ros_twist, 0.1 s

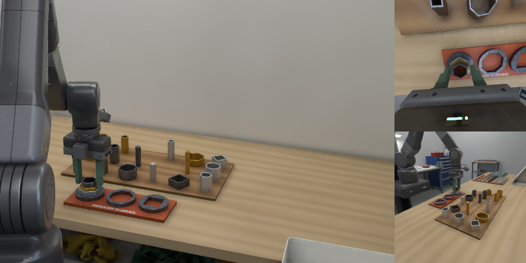R 489 91 853, 0 0 -100, 0 -100 0, 48. Base. Camera -599 -496 1476, 90 25 -37, 28 -96 3

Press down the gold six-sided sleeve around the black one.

twist: {linear: {x: 0.003, y: -0.002, z: 0.036}, angular: {x: 0.00, y: 0.00, z: 0.00}}
gripper: {position: 0.048}
cmd_vel: {linear: {x: 0.000, y: 0.000}, angular: {z: 0.00}}
